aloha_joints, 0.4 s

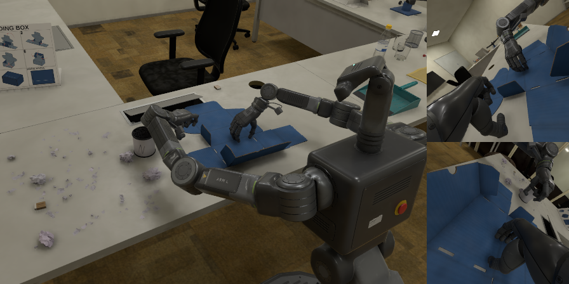R joints 82 18 -70 57 98 -68 -55, 613 -40 17, 0 1 -100, 8 100 1, 43, tips 15 17 124, 21 74 125, 4 76 125, -12 77 122, -28 79 109. L joints 77 28 -45 43 106 -73 -72, 681 187 79, 12 -34 -93, -29 88 -37, 30, tips 15 -16 107, 16 -78 108, 6 -44 74, -10 -40 66, -21 -39 60. Torso joints 180. Base. Camera -370 760 963, 66 -43 -61, -51 -86 6
[1.346, 0.484, -0.786, 0.758, 1.847, -1.280, -1.248, 0.31, 0.015, -0.016, 0.107, 0.016, -0.078, 0.108, 0.006, -0.044, 0.074, -0.010, -0.040, 0.066, -0.021, -0.039, 0.060, 1.424, 0.321, -1.227, 1.002, 1.708, -1.192, -0.957, 0.45, 0.015, 0.017, 0.124, 0.021, 0.074, 0.125, 0.004, 0.076, 0.125, -0.012, 0.077, 0.122, -0.028, 0.079, 0.109, 0.180, 0.000, 0.000, 0.000]

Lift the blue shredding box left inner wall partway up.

[1.268, 0.658, -0.792, 0.928, 1.819, -1.401, -1.259, 0.31, 0.015, -0.015, 0.106, 0.016, -0.077, 0.108, 0.006, -0.044, 0.075, -0.010, -0.040, 0.066, -0.020, -0.039, 0.059, 1.406, 0.318, -1.233, 0.992, 1.703, -1.181, -0.971, 0.42, 0.015, 0.020, 0.124, 0.021, 0.075, 0.125, 0.004, 0.076, 0.125, -0.012, 0.078, 0.122, -0.027, 0.079, 0.109, 0.179, 0.000, 0.000, 0.000]
